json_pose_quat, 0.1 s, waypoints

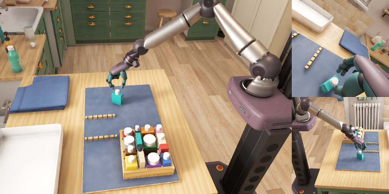R 635 -269 125, 1 8 -100, 100 -8 0, 31, tips 15 24 124, 23 70 125, 6 70 125, -10 40 66, -22 39 60. Base. Camera 707 745 872, -17 -76 -63, -98 17 6
{"arm": {"position": [0.635, -0.269, 0.125], "rotation": [0.026, -0.736, -0.676, -0.028], "gripper": 0.031, "thumb": [0.015, 0.024, 0.124], "index": [0.023, 0.070, 0.125], "middle": [0.006, 0.070, 0.125], "ring": [-0.010, 0.040, 0.066], "little": [-0.022, 0.039, 0.060]}, "base": [0.000, 0.000, 0.000]}

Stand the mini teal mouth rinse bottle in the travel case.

{"arm": {"position": [0.635, -0.268, 0.119], "rotation": [0.004, -0.727, -0.687, -0.003], "gripper": 0.030, "thumb": [0.015, 0.023, 0.124], "ring": [-0.010, 0.040, 0.067], "little": [-0.021, 0.039, 0.060]}, "base": [0.001, 0.000, 0.001]}
